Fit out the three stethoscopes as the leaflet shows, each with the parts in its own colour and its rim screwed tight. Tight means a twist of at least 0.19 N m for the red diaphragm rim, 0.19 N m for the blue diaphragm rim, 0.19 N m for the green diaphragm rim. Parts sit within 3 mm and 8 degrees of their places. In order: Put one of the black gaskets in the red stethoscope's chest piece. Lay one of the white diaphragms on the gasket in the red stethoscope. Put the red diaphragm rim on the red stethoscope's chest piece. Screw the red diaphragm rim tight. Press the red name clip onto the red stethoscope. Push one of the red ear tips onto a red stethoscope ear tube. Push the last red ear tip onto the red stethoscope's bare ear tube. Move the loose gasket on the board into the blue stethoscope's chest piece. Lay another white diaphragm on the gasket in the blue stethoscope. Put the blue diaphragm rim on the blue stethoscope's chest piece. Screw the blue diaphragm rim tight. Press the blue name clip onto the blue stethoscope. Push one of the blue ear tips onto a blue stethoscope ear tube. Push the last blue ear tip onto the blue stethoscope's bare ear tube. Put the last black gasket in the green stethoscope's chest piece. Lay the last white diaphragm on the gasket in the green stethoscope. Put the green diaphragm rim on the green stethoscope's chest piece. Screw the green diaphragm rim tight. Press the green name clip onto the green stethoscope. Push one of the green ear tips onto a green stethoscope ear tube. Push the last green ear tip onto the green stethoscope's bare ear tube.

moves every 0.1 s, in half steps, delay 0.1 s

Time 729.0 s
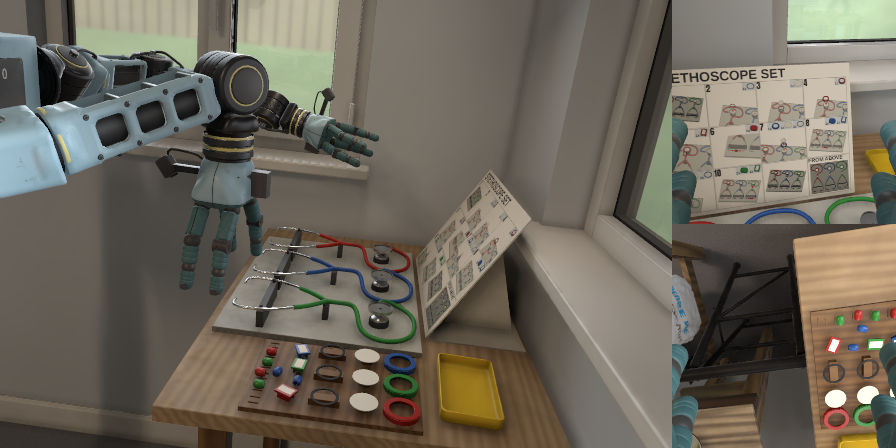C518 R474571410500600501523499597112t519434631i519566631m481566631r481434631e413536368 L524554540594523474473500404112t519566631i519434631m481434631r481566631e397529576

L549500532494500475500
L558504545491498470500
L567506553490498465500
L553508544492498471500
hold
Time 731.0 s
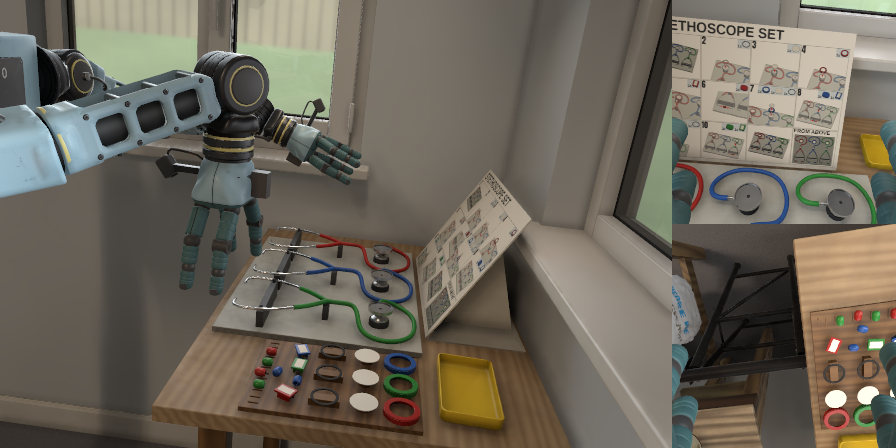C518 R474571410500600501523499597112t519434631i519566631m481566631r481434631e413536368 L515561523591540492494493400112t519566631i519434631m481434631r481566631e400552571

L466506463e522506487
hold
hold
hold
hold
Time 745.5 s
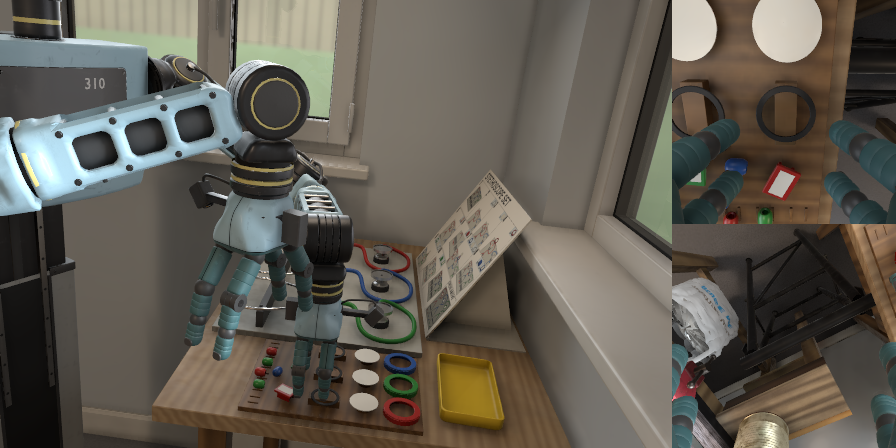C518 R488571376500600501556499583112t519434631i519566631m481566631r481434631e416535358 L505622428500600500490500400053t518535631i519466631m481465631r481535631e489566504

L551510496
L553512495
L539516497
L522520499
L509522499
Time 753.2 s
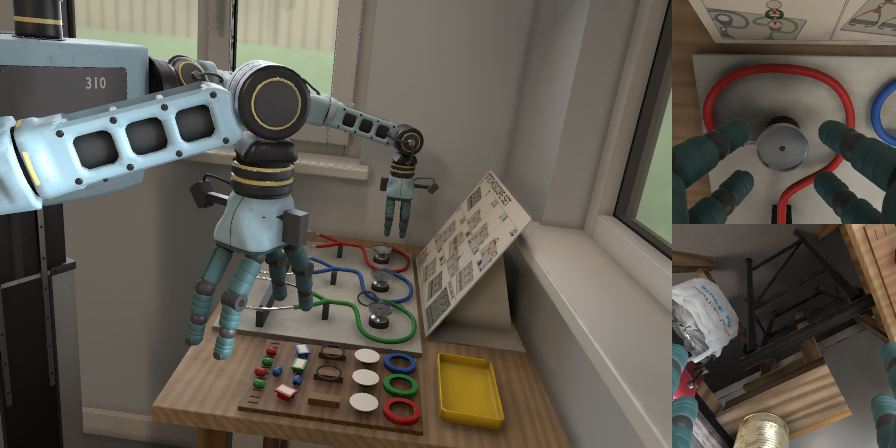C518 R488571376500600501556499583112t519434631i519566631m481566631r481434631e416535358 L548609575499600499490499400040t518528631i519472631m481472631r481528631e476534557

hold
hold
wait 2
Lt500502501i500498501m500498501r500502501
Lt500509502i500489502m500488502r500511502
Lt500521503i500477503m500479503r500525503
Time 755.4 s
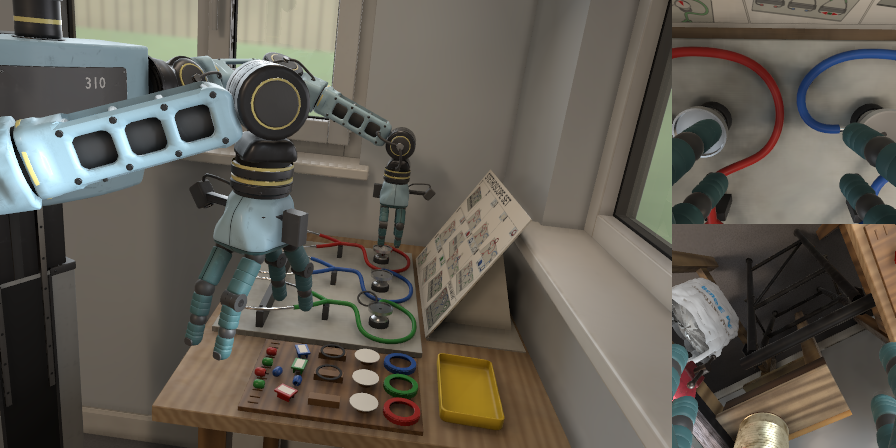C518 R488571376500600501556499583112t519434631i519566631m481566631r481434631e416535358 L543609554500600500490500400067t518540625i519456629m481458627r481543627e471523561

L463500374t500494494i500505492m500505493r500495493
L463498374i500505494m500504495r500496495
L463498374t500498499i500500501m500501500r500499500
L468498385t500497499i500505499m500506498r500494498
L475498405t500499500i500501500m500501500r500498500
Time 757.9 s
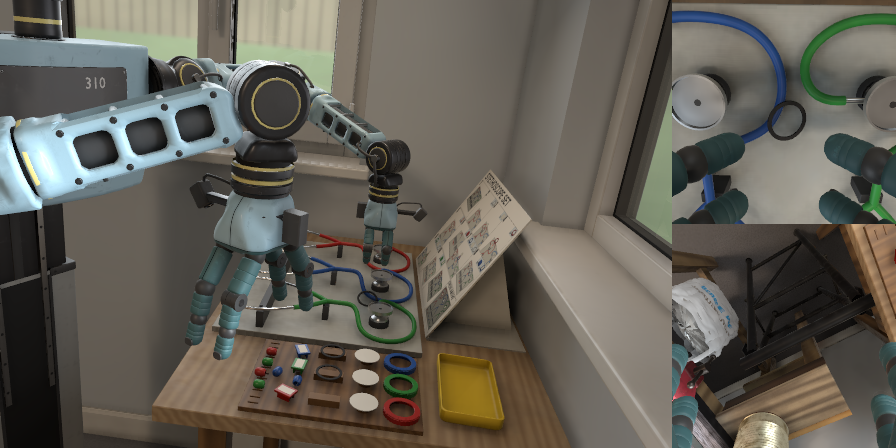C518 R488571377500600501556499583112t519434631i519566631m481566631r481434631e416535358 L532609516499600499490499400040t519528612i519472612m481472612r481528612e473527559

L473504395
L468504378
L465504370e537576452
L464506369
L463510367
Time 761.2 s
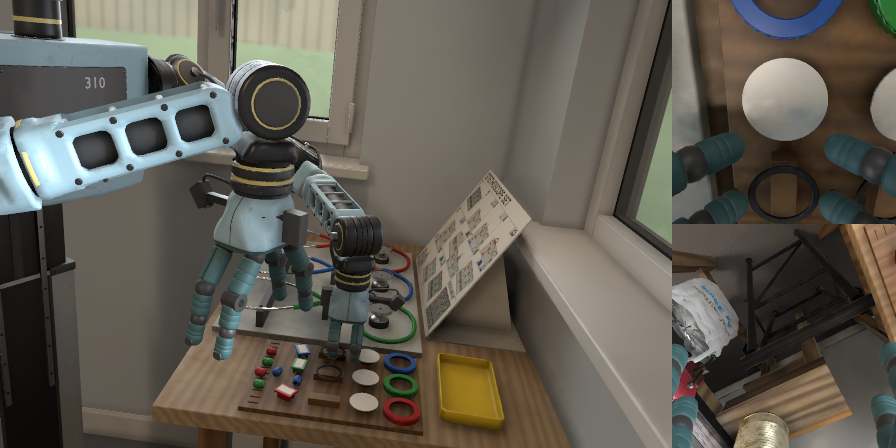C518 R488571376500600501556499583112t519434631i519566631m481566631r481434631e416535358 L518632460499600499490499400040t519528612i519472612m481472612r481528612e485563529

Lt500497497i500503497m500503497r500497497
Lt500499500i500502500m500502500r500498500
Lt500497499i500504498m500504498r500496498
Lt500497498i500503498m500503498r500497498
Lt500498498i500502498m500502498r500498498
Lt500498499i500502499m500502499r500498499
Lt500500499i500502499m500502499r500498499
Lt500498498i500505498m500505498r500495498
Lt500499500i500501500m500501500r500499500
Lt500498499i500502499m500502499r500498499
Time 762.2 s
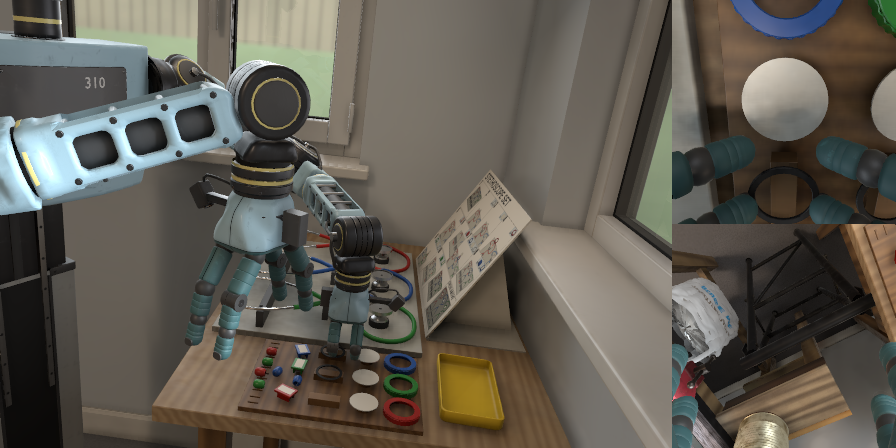C518 R488571376500600501556499583112t519434631i519566631m481566631r481434631e416535358 L518632460499600499490499400028t519523608i519479608m481479609r481521609e485563529

Lt500497500i500502499m500502499r500498499
Lt500499500i500501500m500501500r500499500
Lt500499499i500503499m500503499r500497499
Lt500500501i500499501m500499501r500501501
hold
hold
Lt500507504i500492504m500492504r500508504
Li500492504
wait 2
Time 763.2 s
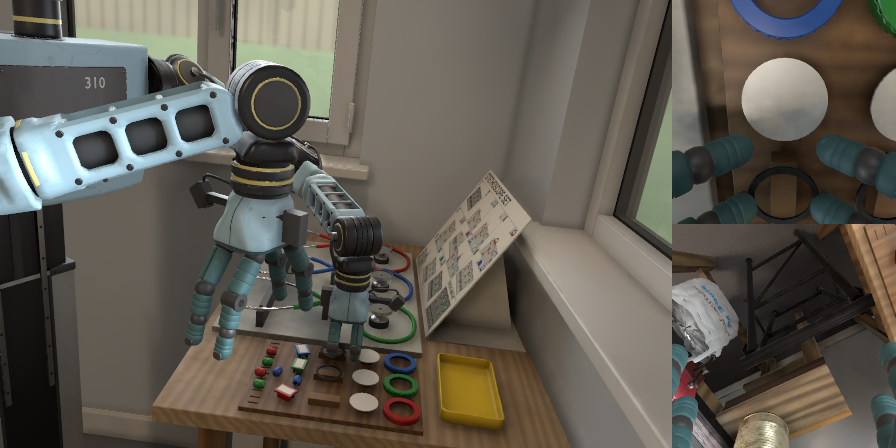C518 R488571376500600501556499583112t519434631i519566631m481566631r481434631e416535358 L518632460499600499490499400034t519526612i519475611m481476611r481525611e485563529

L497500500t500501500
L497502500
L497504500r500501500
hold
hold
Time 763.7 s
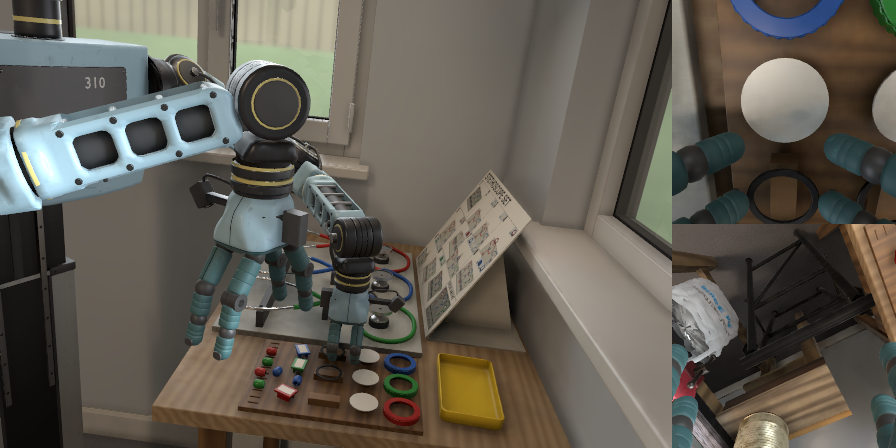C518 R488571376500600501556499583112t519434631i519566631m481566631r481434631e416535358 L518632460499600499490499400040t519528613i519472613m481472612r481528612e485564529

hold
Lt500497497i500503497m500503497r500497497
Lt500499500i500501500m500501500r500498500
Lt500498500i500504499m500504499r500496499
hold
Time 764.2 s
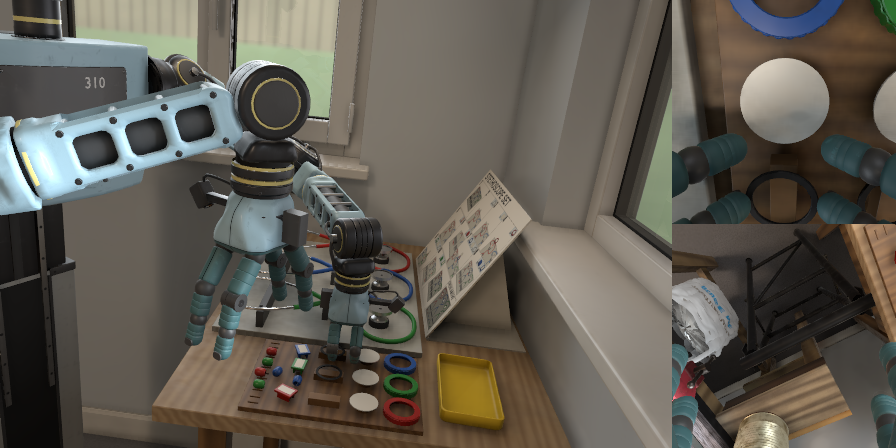C518 R488571376500600501556499583112t519434631i519566631m481566631r481434631e416535358 L518633460499600499490499400037t519527612i519474611m481473611r481527611e485564529

Lt500498498i500504498m500504498r500496498
Li500502498
hold
hold
hold
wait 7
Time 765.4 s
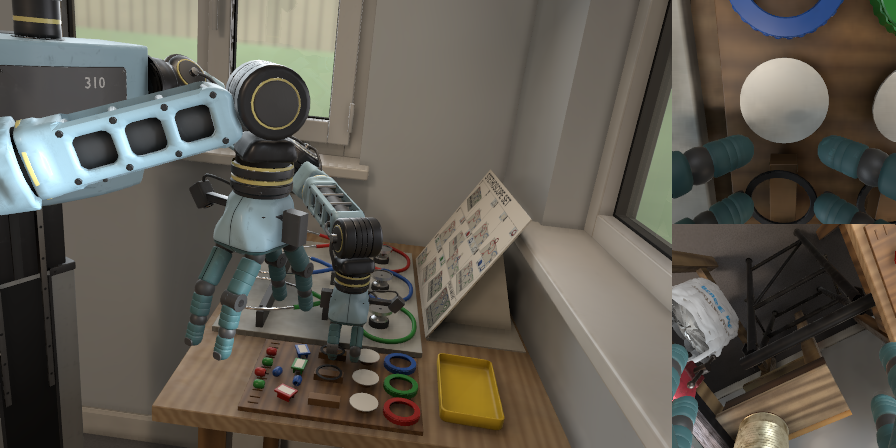C518 R488571376500600501556499583112t519434631i519566631m481566631r481434631e416535358 L518632460499600499490499400031t519525610i519477610m481475610r481525611e485564529

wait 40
L498496501
L497494500
L497490500
L497490500
Lt500497498i500502498m500503497r500496497
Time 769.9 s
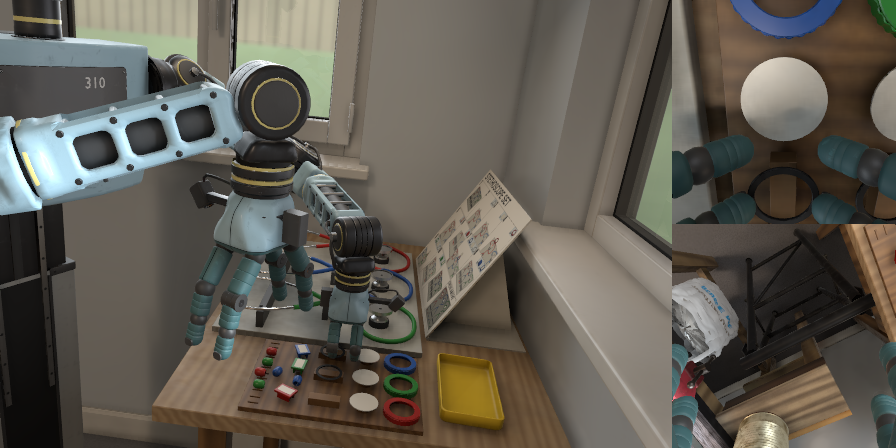C518 R488571376500600501556499583112t519434631i519566631m481566631r481434631e416535358 L518632460499600499490499400031t519525610i519477610m481477610r481523610e485564529

hold
Lt500500499i500502499m500502499r500498499
Lt500499499i500504499m500504499r500497499
Lt500500501i500499501m500499502r500501502
Lt500498500i500501500m500501500r500499500
Lt500498500i500502500m500501500r500498500
L497496500t500499501i500500501m500499501r500501501
L497494500m500499501
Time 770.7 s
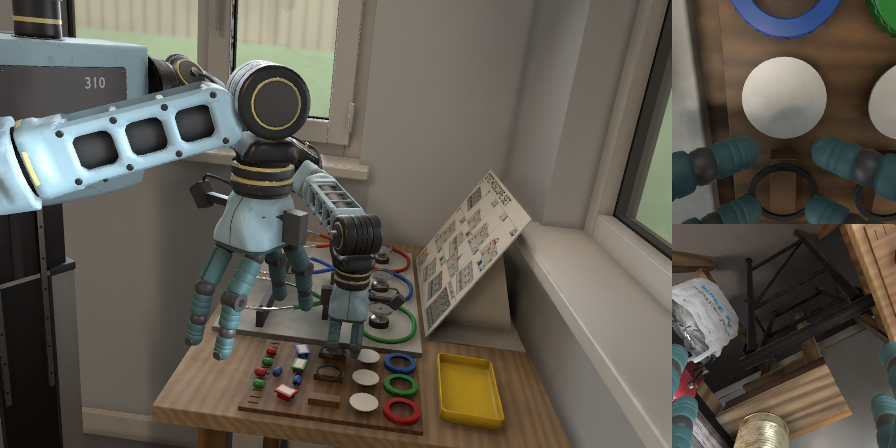C518 R488571376500600501556499583112t519434631i519566631m481566631r481434631e416535358 L518631460499600499490499400024t519521608i519481608m481480608r481519608e485563529

L498492501r500502501
L498490501
L497490500
L497490500
hold
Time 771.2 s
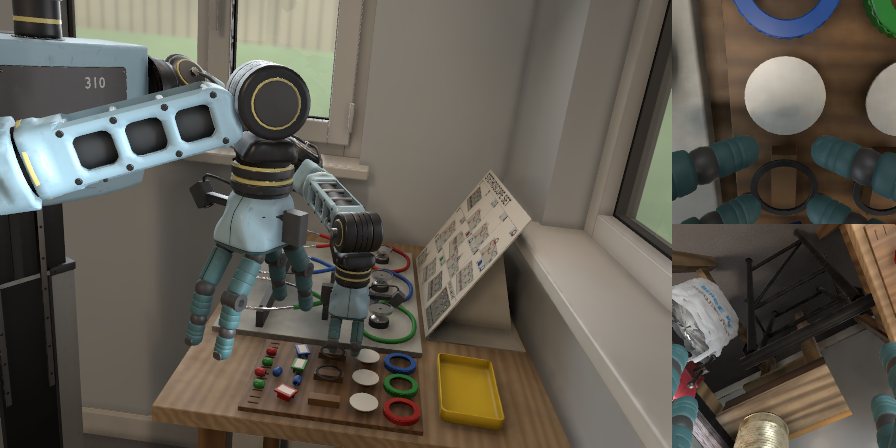C518 R488571376500600501556499583112t519434631i519566631m481566631r481434631e416535358 L518630460499600499490499400025t519521610i519480609m481479609r481521609e485563530

L499492498
hold
hold
L497498500
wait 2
L494492502
L491484501
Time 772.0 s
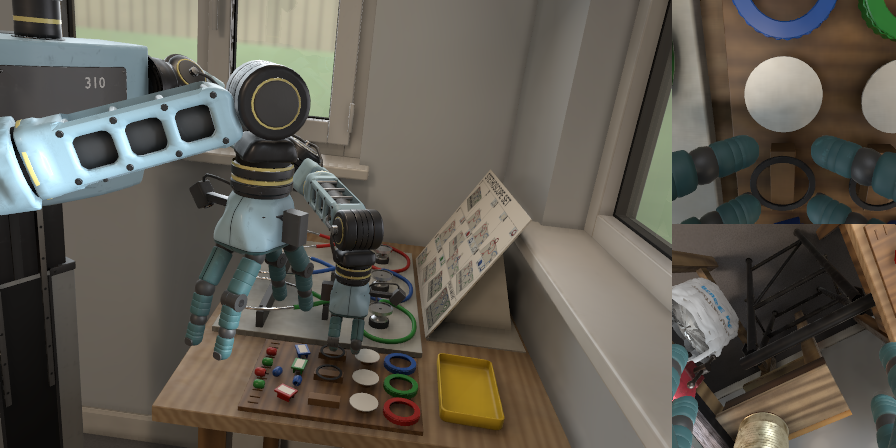C518 R488571376500600501556499583112t519434631i519566631m481566631r481434631e416535358 L518629460499600499490499400025t519521610i519480609m481479609r481521609e485563530

L490480502
L487478502
L487476502
L487476502
hold
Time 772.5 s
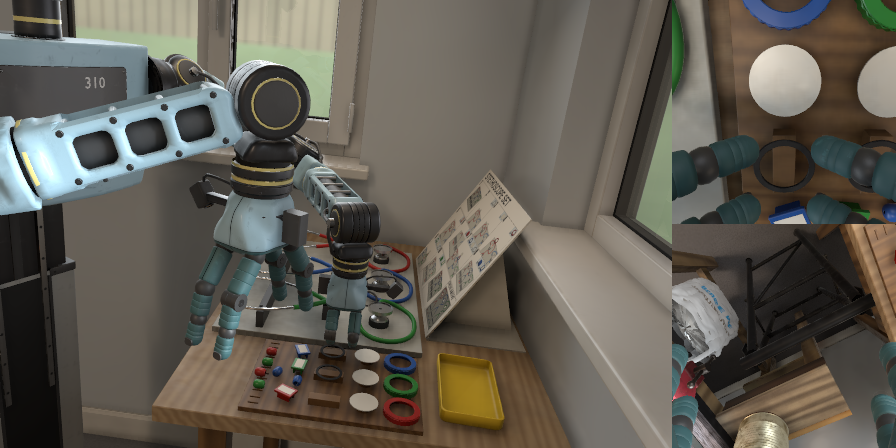C518 R488571376500600501556499583112t519434631i519566631m481566631r481434631e416535358 L516626460500600499490499400025t519521610i519480609m481479609r481521609e485561531

hold
hold
L497496500
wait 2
Li500499500
Lt500505507i500494507m500495507r500505507
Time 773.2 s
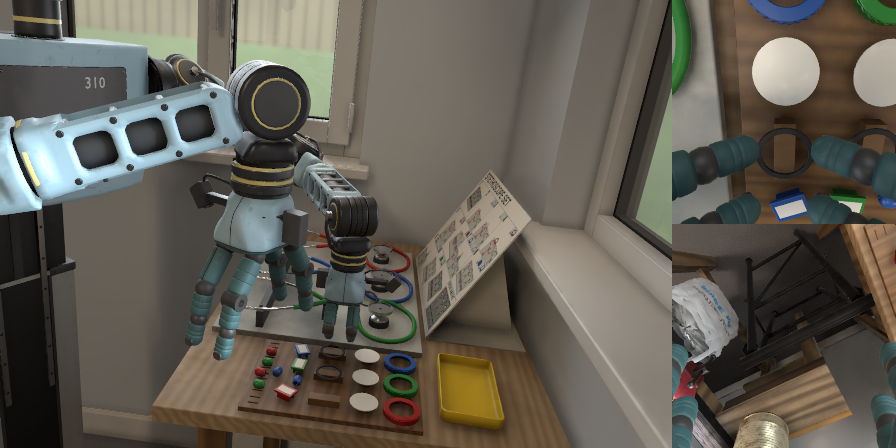C518 R488571376500600501556499583112t519434631i519566631m481566631r481434631e416535358 L515624460499600499490499400025t519521610i519480609m481479609r481521609e485561532

Lt500518517i500480518m500481518r500519518
Lt500533521i500465522m500465522r500535522
Lt500538514i500464516m500464516r500536516
Lt500525506i500471506m500470506r500530506
hold
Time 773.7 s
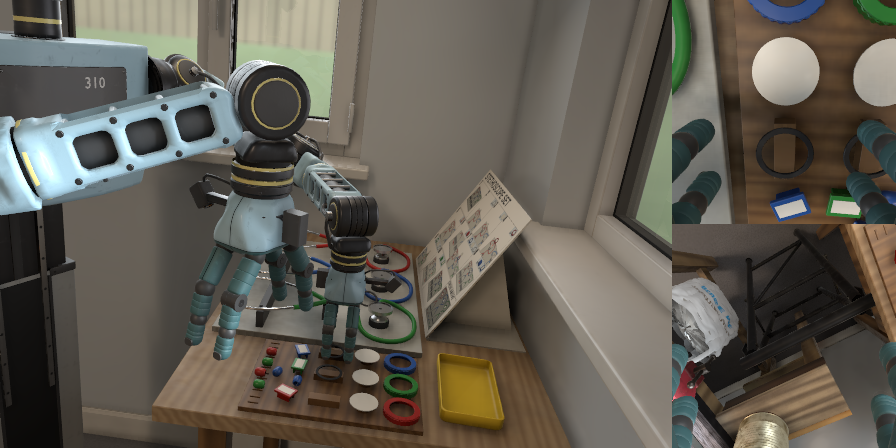C518 R488571376500600501556499583112t519434631i519566631m481566631r481434631e416535358 L515624460499600499490499400096t518558632i519445632m481446632r481554632e485561532

Lt500505499i500492499
hold
Lt500496499i500506500m500507500r500494500
L496500501t500488500i500512500m500513500r500488500
L493502500t500488500i500512500r500488500
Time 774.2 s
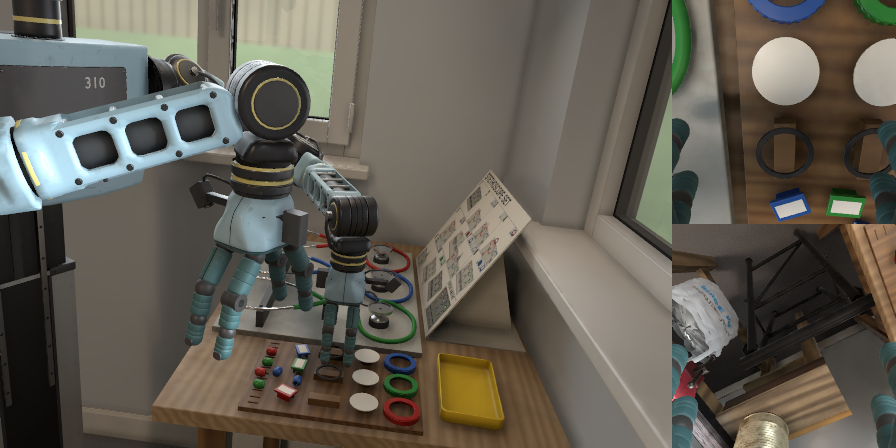C518 R488571376500600501556499583112t519434631i519566631m481566631r481434631e416535358 L515624460499600499490499400109t518562631i519437631m481437631r481563631e485561532

L488502501t500488500i500511500m500511500r500489500
L487504499t500489500i500511500m500512500r500489500
L487504499t500488500i500511500m500512500r500489500
L488504501t500488500i500511500m500512500r500489500
Lt500488500i500511500m500512500r500489500
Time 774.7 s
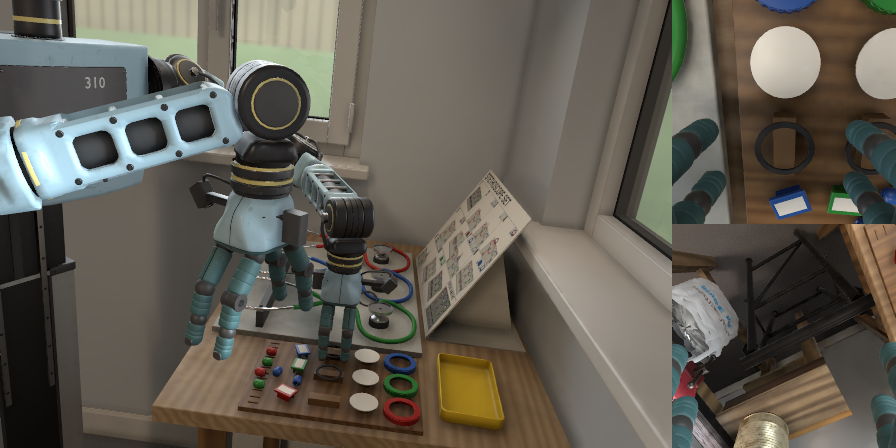C518 R488571376500600501556499583112t519434631i519566631m481566631r481434631e416535358 L513625460499600499490499400073t518543631i519454631m481456631r481546631e485561532

Lt500488500i500511500m500512500r500489500
Lt500495500i500512500m500511500r500489500
Lt500495500i500510500m500505500r500490500
Lt500497500i500505500m500505500r500495500
Lt500498500m500502500
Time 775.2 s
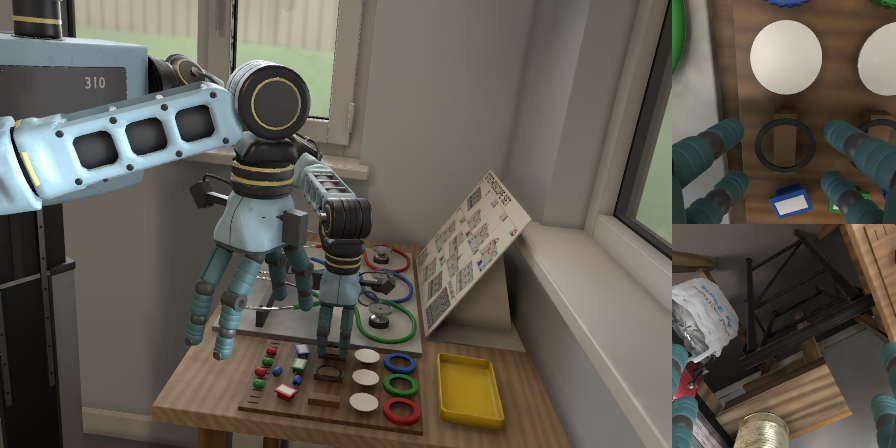C518 R488571376500600501556499583112t519434631i519566631m481566631r481434631e416535358 L513625461499600499490499400046t519531631i519469631m481469631r481531631e485561532

L497500500t500494498i500508498m500510498r500492498
L497512500t500499500i500502500m500501500r500498500
L497522500i500501500r500499500
L497526500
L497524500
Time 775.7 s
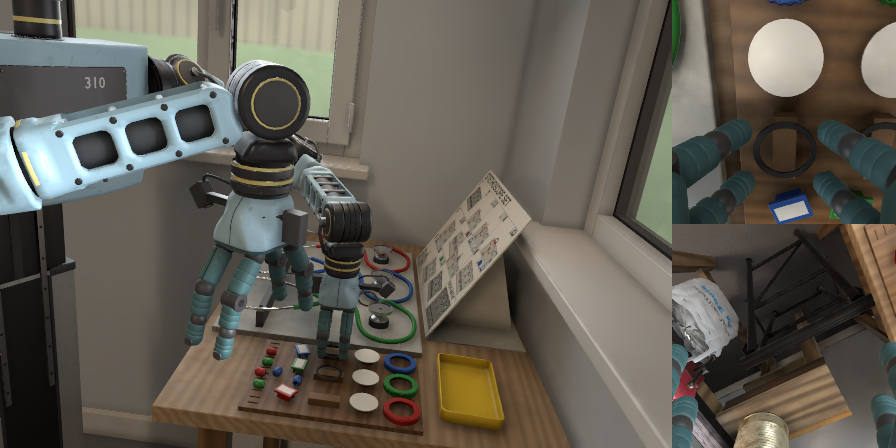C518 R488571376500600501556499583112t519434631i519566631m481566631r481434631e416535358 L513627460499600499490499400039t519528631i519473631m481473631r481528631e485562532

hold
hold
hold
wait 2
Lt500495500i500505500m500505500r500495500
hold
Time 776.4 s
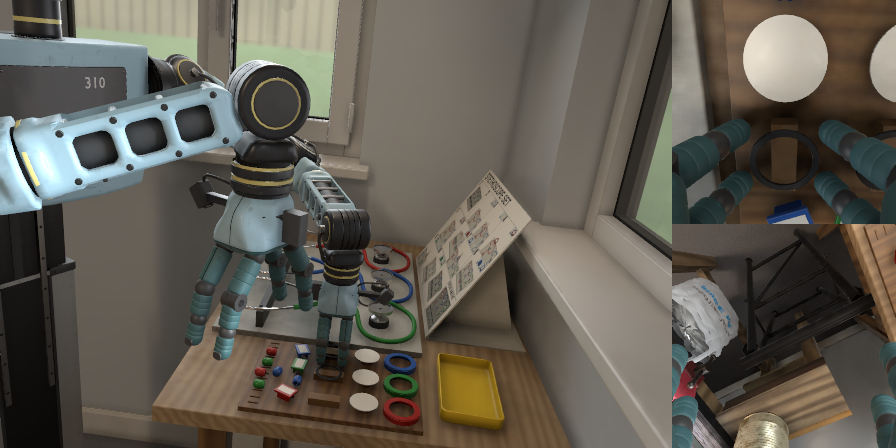C518 R488571376500600501556499583112t519434631i519566631m481566631r481434631e416535358 L513630460499600499490499400040t519529631i519472631m481472631r481528631e484563532

Lt500495500i500505500m500505500r500495500
Lt500498500i500502500m500502500r500498500
Lt500495498i500507498m500507498r500493498
Lt500499500i500501500m500501500r500499500
Lt500496499i500505499m500505499r500495499
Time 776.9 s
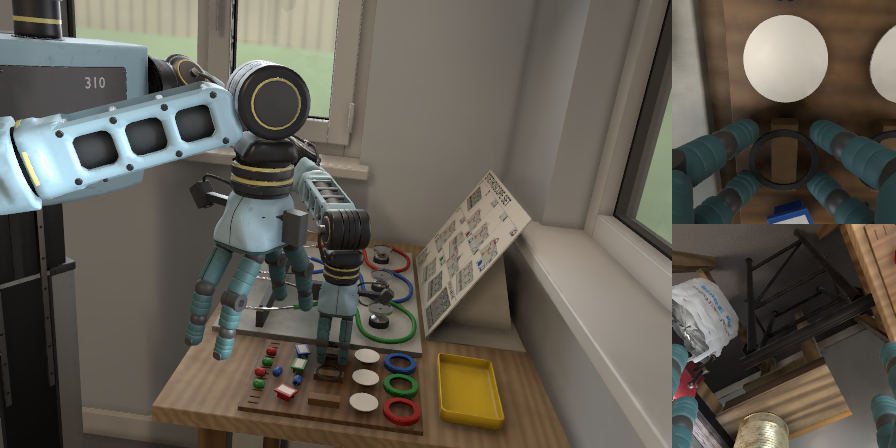C518 R488571376500600501556499583112t519434631i519566631m481566631r481434631e416535358 L513630460499600499490499400029t519522631i519478631m481477631r481523631e484563532

Lt500494499i500509498m500509498r500491498
Lt500492498i500513496m500513496r500487496
Li500511496m500511496r500489496
Li500507498m500508498r500492498
Lt500506502i500492503m500492503r500507503
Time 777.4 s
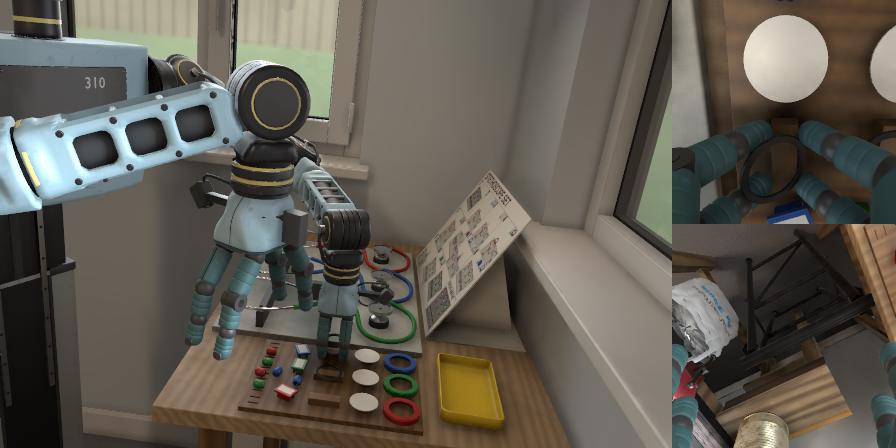C518 R488571376500600501556499583112t519434631i519566631m481566631r481434631e416535358 L513630460499600499490499400013t519515629i519486629m481486629r481515629e484563532

Lt500507502i500491503m500491503r500508503
Lt500507502i500490503m500490503r500509503
Lt500502501i500496501m500496501r500504501
Li500500499m500500499r500500499
Li500502499m500502499
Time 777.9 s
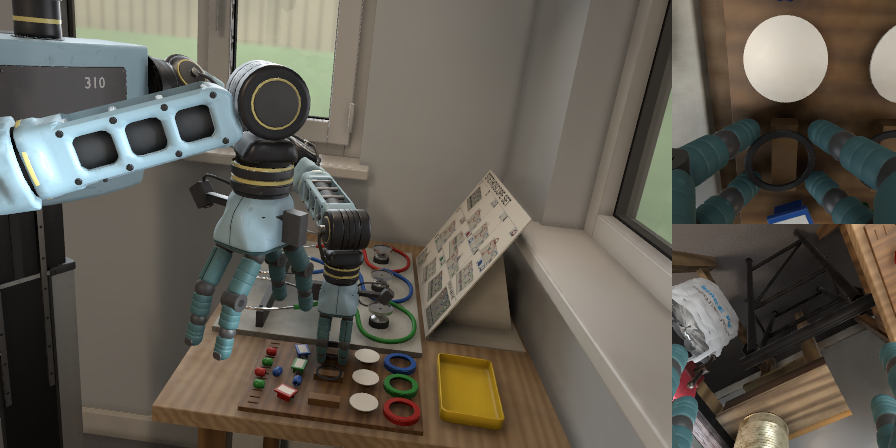C518 R488571376500600501556499583112t519434631i519566631m481566631r481434631e416535358 L513630460499600499490499400029t519522631i519477632m481477632r481522632e484563532

Lt500499499
Lr500499500
hold
L497496500
L497492500
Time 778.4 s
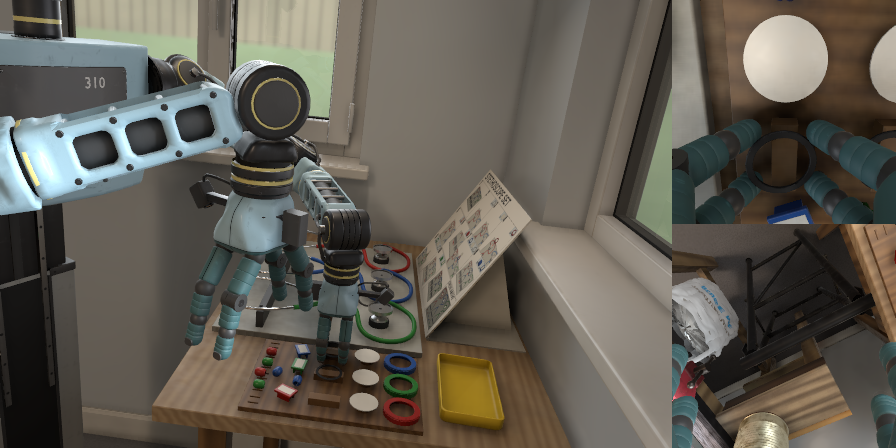C518 R488571376500600501556499583112t519434631i519566631m481566631r481434631e416535358 L513630460499600499490499400026t519521631i519479631m481479631r481521631e484563532

L497488500
L497486500
L497486500
L497486500
hold
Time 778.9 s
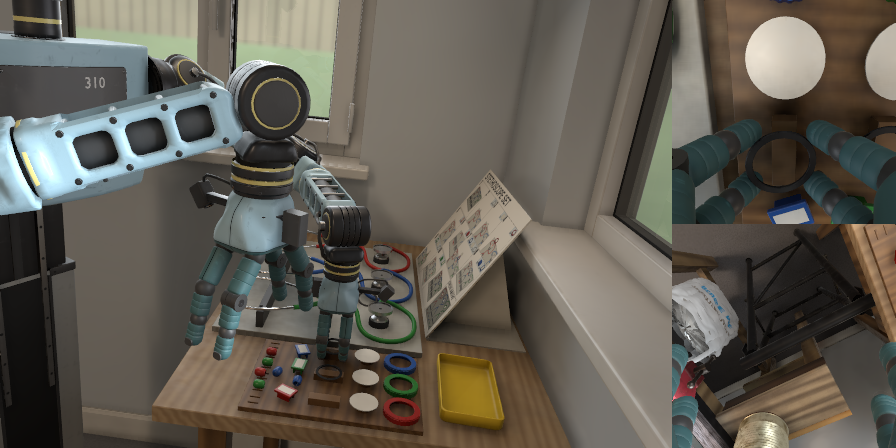C518 R488571376500600501556499583112t519434631i519566631m481566631r481434631e416535358 L513628460500600499490499400026t519521631i519479631m481479631r481521631e484562532

hold
hold
hold
L498504501
L498510501
L498516501
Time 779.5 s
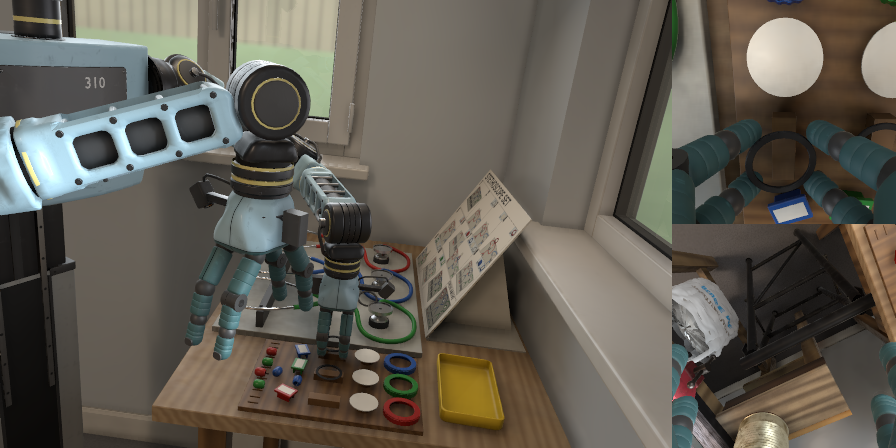C518 R488571376500600501556499583112t519434631i519566631m481566631r481434631e416535358 L513627460500600499490499400026t519521631i519479631m481479631r481521631e485562532

L497518500
L497514500
hold
hold
hold
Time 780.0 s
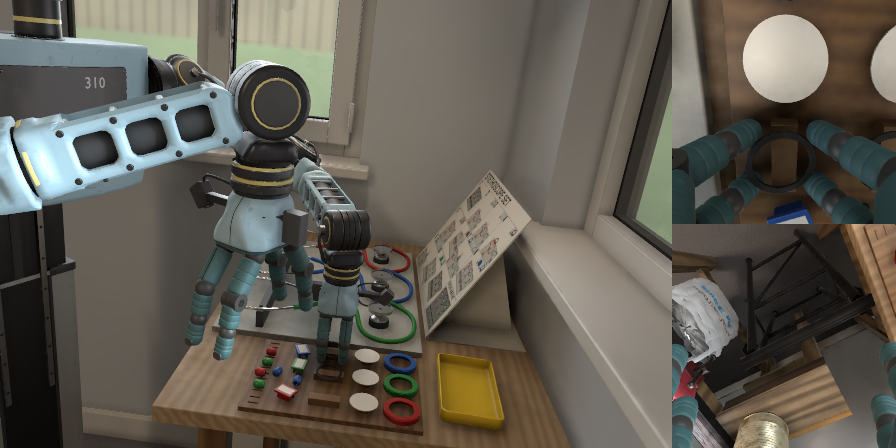C518 R488571376500600501556499583112t519434631i519566631m481566631r481434631e416535358 L513630460499600499490499400026t519521631i519479631m481479631r481521631e484563532

hold
Lt500505500i500496500m500496500r500505500
Lr500506500
Li500496500r500506500
Lr500503500
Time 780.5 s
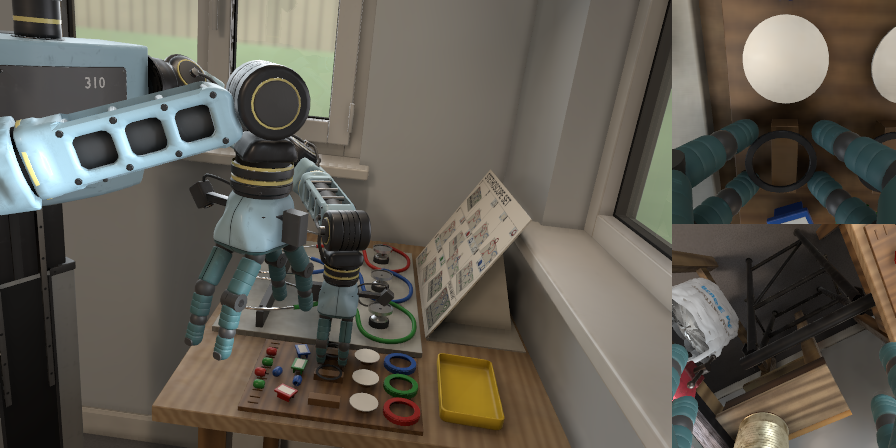C518 R488571376500600501556499583112t519434631i519566631m481566631r481434631e416535358 L513630460499600499490499400033t519525631i519476631m481476631r481525631e484563532

Lr500501500
Lr500499500
hold
hold
L498498501
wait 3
Lt500496500i500504500m500504500r500496500
hold
Lt500499500i500501500m500501500r500498500
Lt500497499i500507498m500507498r500493498
